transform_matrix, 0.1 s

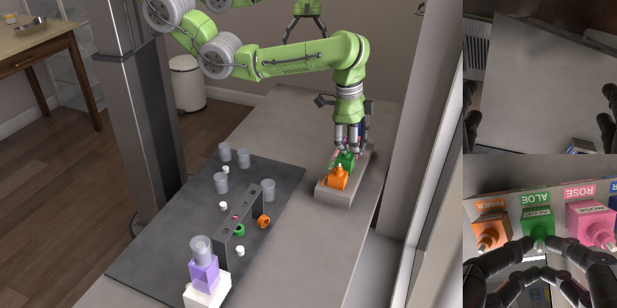R 645 -231 865, 17 -2 -98, 25 97 3, 10, tips 18 -13 147, 18 13 147, -18 6 145, -18 -6 145. L 427 233 945, 3 -17 -99, 99 17 0, 126, tips 18 74 147, 18 -74 147, -18 -74 147, -18 74 147. Base. Camera 662 -1070 1453, -31 74 -59, 94 34 -6
right matrix: -0.952 0.253 0.174 0.645 0.254 0.967 -0.019 -0.231 -0.173 0.027 -0.984 0.865; gripper: 0.010; thumb: 0.018 -0.013 0.147; index: 0.018 0.013 0.147; middle: -0.018 0.006 0.145; ring: -0.018 -0.006 0.145
left matrix: -0.170 0.985 0.031 0.427 0.971 0.172 -0.168 0.233 -0.171 0.001 -0.985 0.945; gripper: 0.126; thumb: 0.018 0.074 0.147; index: 0.018 -0.074 0.147; middle: -0.018 -0.074 0.147; ring: -0.018 0.074 0.147
base: 0.000 0.000 0.000

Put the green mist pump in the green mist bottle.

right matrix: -0.954 0.245 0.174 0.645 0.246 0.969 -0.017 -0.231 -0.172 0.026 -0.985 0.864; gripper: 0.012; thumb: 0.018 -0.015 0.147; index: 0.018 0.015 0.147; middle: -0.018 0.008 0.145; ring: -0.018 -0.008 0.146
left matrix: -0.170 0.985 0.031 0.427 0.971 0.173 -0.168 0.233 -0.171 0.001 -0.985 0.944
